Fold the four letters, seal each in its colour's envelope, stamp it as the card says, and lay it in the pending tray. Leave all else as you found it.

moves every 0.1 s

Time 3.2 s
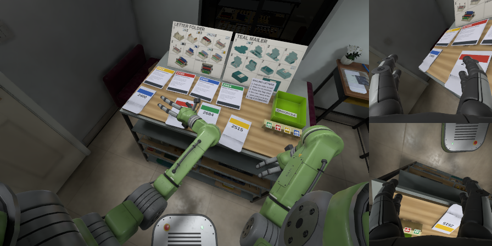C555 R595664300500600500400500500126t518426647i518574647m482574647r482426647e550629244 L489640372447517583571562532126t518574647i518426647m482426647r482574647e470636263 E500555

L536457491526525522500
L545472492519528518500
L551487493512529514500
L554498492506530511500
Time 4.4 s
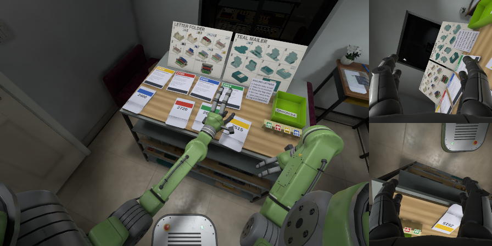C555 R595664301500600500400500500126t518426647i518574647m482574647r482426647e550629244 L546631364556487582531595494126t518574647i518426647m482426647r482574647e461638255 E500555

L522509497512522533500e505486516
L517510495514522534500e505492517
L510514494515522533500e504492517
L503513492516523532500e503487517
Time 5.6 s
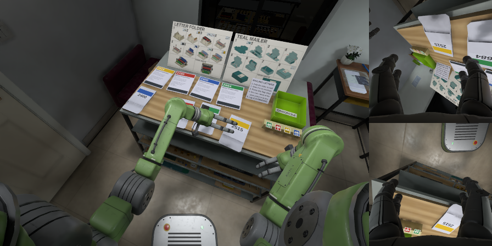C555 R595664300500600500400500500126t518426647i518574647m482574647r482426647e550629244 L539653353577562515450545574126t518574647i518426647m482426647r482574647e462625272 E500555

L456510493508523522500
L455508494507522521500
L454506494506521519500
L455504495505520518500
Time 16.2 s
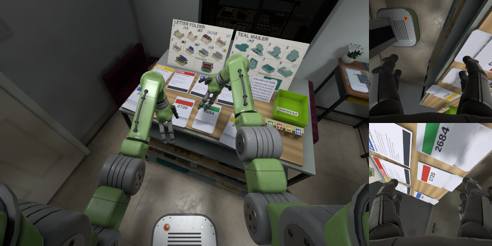C555 R523647392460587529493529404126t518426647i518574647m482574647r482426647e549599297 L484657347519597488507510599126t518574647i518426647m482426647r482574647e458612281 E500555

R499510499e500513502 L500511499e500513501
L500504499
R500499498
hold
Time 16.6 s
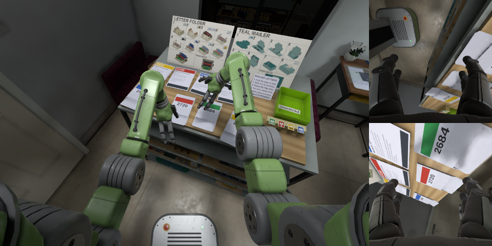C555 R523646392460587529493529404126t518426647i518574647m482574647r482426647e548599296 L484656347519597488507511599126t518574647i518426647m482426647r482574647e458612280 E500555

hold
R500500499
B502501499
B507504495
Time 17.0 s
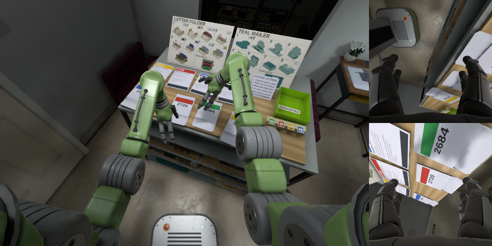C555 R523646392460587529493529404126t518426647i518574647m482574647r482426647e548599297 L484656347519597488507510599126t518574647i518426647m482426647r482574647e458612281 E500555

B515508489
B524513482
L498501502500500500500 B532517476
B539521471
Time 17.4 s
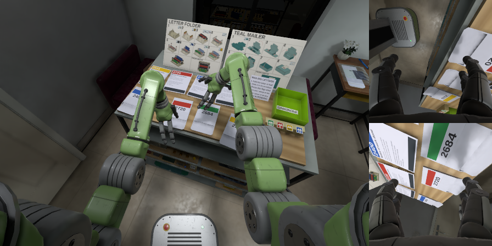C555 R523646393459587529493529405126t518426647i518574647m482574647r482426647e547599300 L484656349519597489507510599126t518574647i518426647m482426647r482574647e456612285 E500555

B545523467
B549526463
B552527461
B554528460
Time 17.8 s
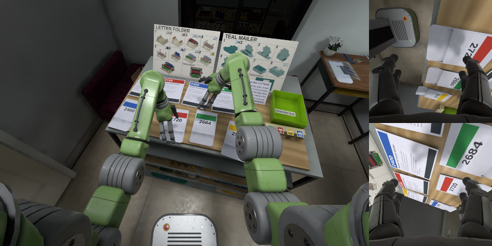C555 R523646392460587529493529404126t518426647i518574647m482574647r482426647e549599297 L484656348519597488507510599126t518574647i518426647m482426647r482574647e458612281 E500555

B555528459
B553527460
B550526462
B547524466
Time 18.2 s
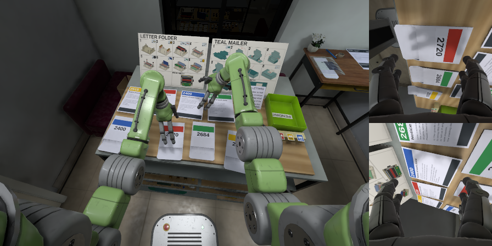C555 R523646392460587529493529404126t518426647i518574647m482574647r482426647e549599298 L485656347519597488507510599126t518574647i518426647m482426647r482574647e458612283 E500555

B542522469
B535518474
B526515479
B518510486
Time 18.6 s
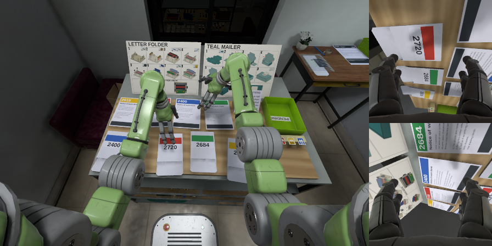C555 R523646391460587529494529404126t518426647i518574647m482574647r482426647e549599296 L485656347519597488507510599126t518574647i518426647m482426647r482574647e458612280 E500555

B510506492
hold
hold
hold
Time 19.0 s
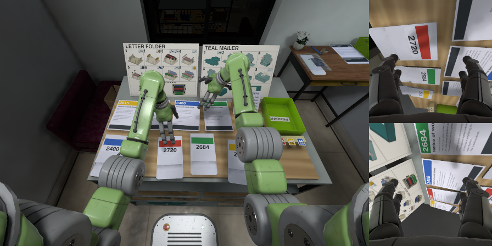C555 R523646392460587529493529404126t518426647i518574647m482574647r482426647e549599296 L484656347519597489507510599126t518574647i518426647m482426647r482574647e458612279 E500555

hold
hold
hold
hold
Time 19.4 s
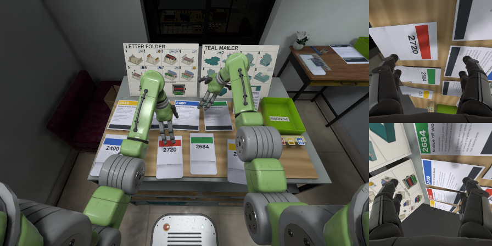C555 R523646392460587529493529404126t518426647i518574647m482574647r482426647e548599297 L484656347519597488507510599126t518574647i518426647m482426647r482574647e458612280 E500555

hold
hold
Rt500506503i500497501m500497501r500503501
Rt500534510i500484506m500484506r500516506
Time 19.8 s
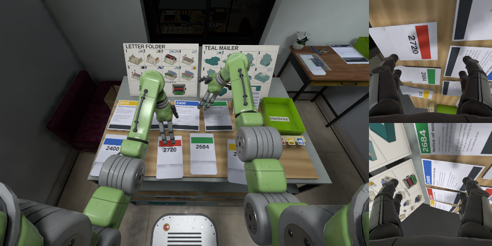C555 R523646392460587529493529404126t518427647i518573647m482573647r482427647e548599297 L484656347519597489507510599126t518574647i518426647m482426647r482574647e458612280 E500555

Rt500566508i500462510m500462510r500538510
Rt500589491i500450509m500450509r500550509
Rt500582474i500454504m500454504r500546504
Rt500551475
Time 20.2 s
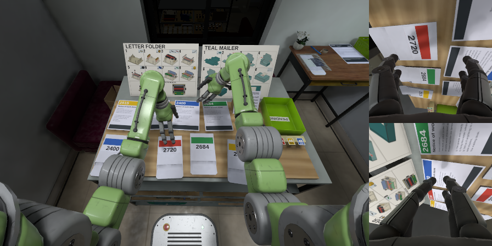C555 R523646392460587529493529404000t518518646i518529657m482528657r482472658e549599296 L484656347519597488507510599126t518574647i518426647m482426647r482574647e458612280 E500555

Rt500523484
Rt499513491i500488499m500493498r500507498
Rt496505495i500474491m500486490r500510492
Rt490491501i500474475m500492476r500508477
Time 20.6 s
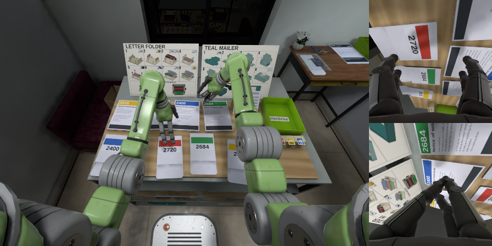C555 R523646392460587529493529404000t517523644i518531657m482509654r482490654e548599297 L484656347519597489507510599126t518574647i518426647m482426647r482574647e458612280 E500555

Rt485477503i500479458m500500460r500502460
Rt487476504i500483459m500505464r500496460
Rt493484501i500493471r500496476
Rt496494499i500503488m500504490
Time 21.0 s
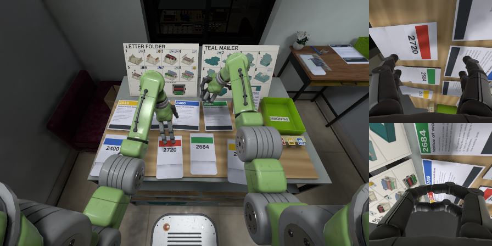C555 R523646392460587529493529404000t502499647i518510615m482508613r482491613e548599297 L484656347519597489507510599126t518574647i518426647m482426647r482574647e458612280 E500555

Rt498499499i500503495m500503495r500498496
Rt499501500i500501496
R500503501t500501500i500500498 L501502499
R501508504 L503507499
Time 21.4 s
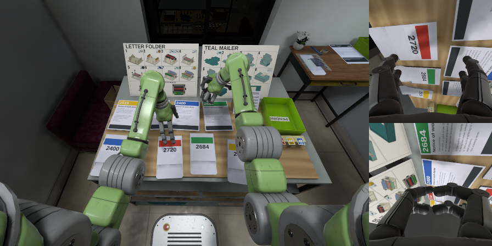C555 R523647392460587529493529404000t500499646i518512609m482511608r482489609e549599297 L484657347519597489507510599126t518574647i518426647m482426647r482574647e458612280 E500555

R503516509500499500500 L505514499
R504525515500498500500t500501501i500499499 L507521499500501500500
R505532519501497500500e503509523 L508522499e502507501
R505534521501497500500 L507518499500501500500
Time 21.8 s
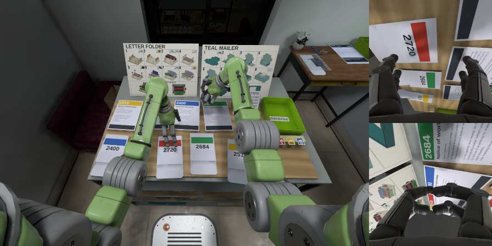C555 R524656398459587527496528404000t500500647i518512608m482511608r482489609e549600304 L487664347519597488508510599126t518574647i518426647m482426647r482574647e459615280 E500555

R505529517 L504511498
R504520512501499500500
R502512506 L500500498
R501504502
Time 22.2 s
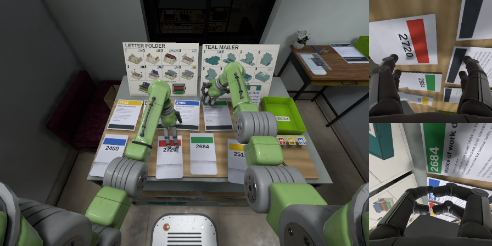C555 R526665404458587526498528404000t500500647i518512608m482511608r482489609e550600310 L488666347519597488509510599126t518574647i518426647m482426647r482574647e459616279 E500555

R500500499
hold
hold
hold
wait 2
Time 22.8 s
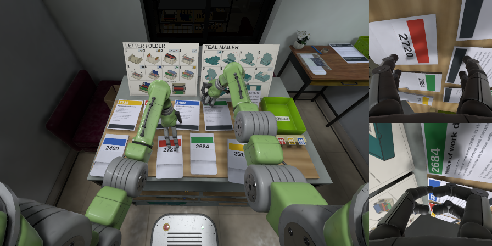C555 R526666404458587527498529404000t500500647i518512608m482511608r482489609e550600311 L488666347519597488509510599126t518574647i518426647m482426647r482574647e459616280 E500555

R499502498 L500504498
R498507499 L500508498
R498509499 L500512498
R499509499 L500512500
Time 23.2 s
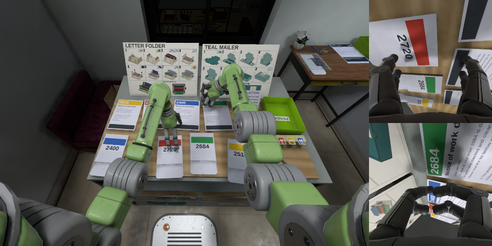C555 R526668405458587527498529404000t500500647i518512608m482511608r482489609e550600311 L488669347519597488509511599126t518574647i518426647m482426647r482574647e459617279 E500555

R499510498501500499500 L500510499
R498510499 L500507499501500499500
R498508499 L499506498
R498507498 L499505499
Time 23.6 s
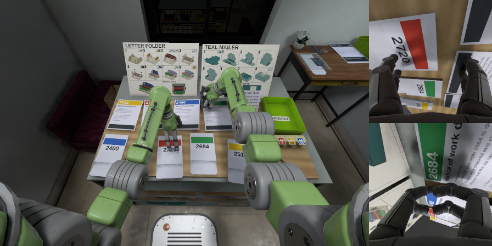C555 R525672405459587528499530404000t500500647i518512608m482511608r482489609e550602311 L488673347519597488509510599126t518574647i518426647m482426647r482574647e459620279 E500555

R496505498 L500503499
R493503499
R491499500
R491498499
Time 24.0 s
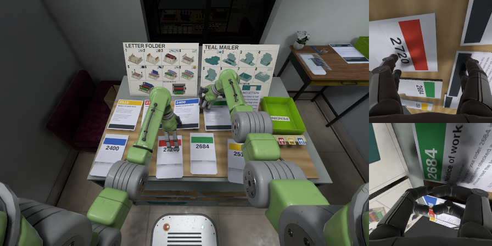C555 R523674405459587528498530405000t500500647i518512608m482511608r482489609e549602312 L488674347520597489509509599126t518574647i518426647m482426647r482574647e459620279 E500555

R492494498
R493489496 L500501499499500501500
R494484495 L501500499499500503500
R494482492500499500500 L501500498499500505500
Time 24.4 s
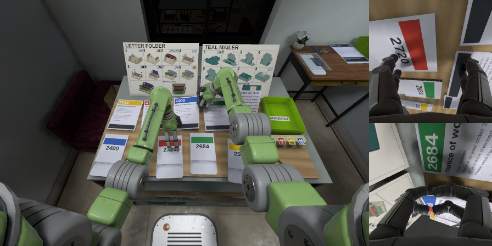C555 R520671404459587528498530405000t500500647i518512608m482511608r482489609e547602311 L489674347518598489508509599126t518574647i518426647m482426647r482574647e459620279 E500555

R493479489501497501500 L502500498500500507500
R493477484502496501500 L503500498500500509500
R494475478503494502500 L503500498500501511500
R495477473503493503500 L503500498500501511500
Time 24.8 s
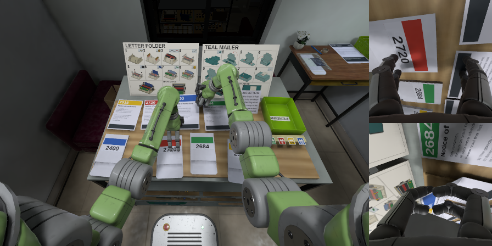C555 R517661398456585528503533406000t500500647i518512608m482511608r482489609e547605303 L489674347506599490507510599126t518574647i518426647m482426647r482575646e462619280 E500555

R497482468503492504500 L502501499500500507500
R497487466503492504500 L501501499
R497493466502492505500
R497498468501492505500 L500500499r500499501
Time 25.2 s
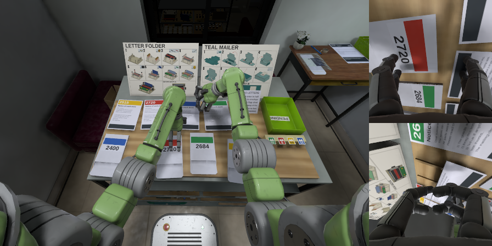C555 R515655386449582527511537408000t500500647i518512608m482511608r482489609e548610291 L489674347500600490507510599126t518574646i518426647m482426647r482575646e464618281 E500555

R498504472500493504500
R498508477499494503500 Lr500498501
R498512481498495502500 L500500499
R499513485498496502500 L500499498
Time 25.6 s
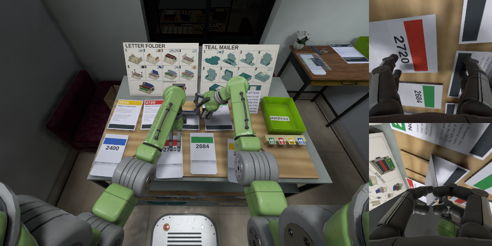C555 R515658376443579522517538409000t500500647i518512608m482511608r482489609e549614285 L490674347500600490507510599126t518574647i518426647m482426647r482574647e464618281 E500555

R500516489498498501500 L499494494
R499516493497500500500 L498488489
R499516495496502497500 L497483481
R499517496495504496500 L497481475500500502500r500501499
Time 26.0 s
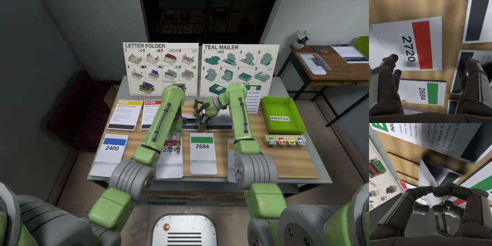C555 R514665372444580518518534407000t500500647i518512608m482511608r482489609e549616283 L489670343500600490507510599126t518574647i518426647m482426647r482573647e463617277 E500555

R499517496494505494500 L498483478500500504500
R498515497493505494500 L500487488500500505500
R499511498494504495500 L501495503499500502500
R499509498495503496500 L501503517499500499500
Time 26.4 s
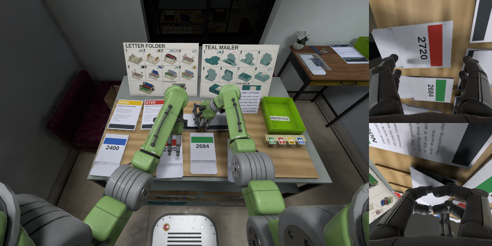C555 R514671372450585515514525404000t500500647i518512608m482511608r482489609e547616286 L489664338495599491506509599126t518574647i518426647m482426647r482574646e463614274 E500555

R500504499 L501509525499500497500
R500500498499501499500 L502512527500500496500
R501492497 L502514522
R501486495499501500500 L501514515
